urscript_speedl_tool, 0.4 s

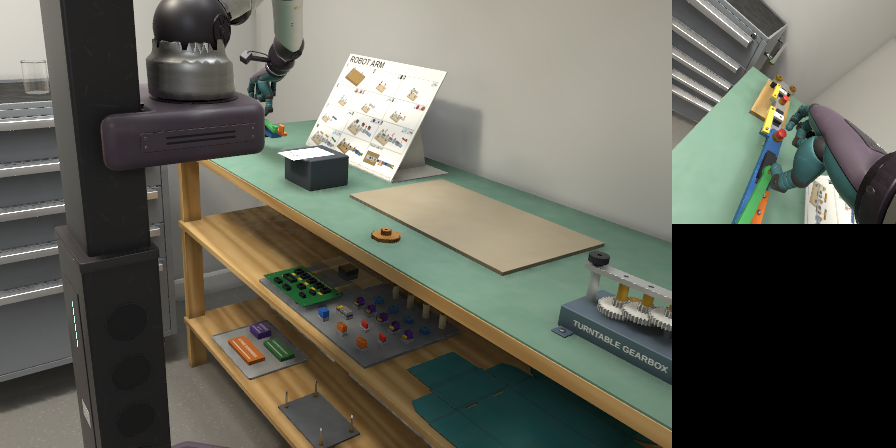R -198 325 1704, -8 99 12, -51 -14 85, 39, tips 15 10 115, 15 84 116, 6 44 74, -10 40 66, -22 39 59. Base. Camera 1301, 1 36 93, 100 -4 0

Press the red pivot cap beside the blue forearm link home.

speedl(in_tool([0.000, -0.005, 0.026, 0.00, 0.00, 0.00]), a=5)
rq_move(152)
set_thumb([0.000, 0.000, 0.000])
set_index([0.000, 0.000, 0.000])
set_middle([0.000, 0.000, 0.000])
set_ring([0.000, 0.000, 0.000])
set_little([0.000, 0.000, 0.000])
set_base([0.000, 0.000, 0.000])
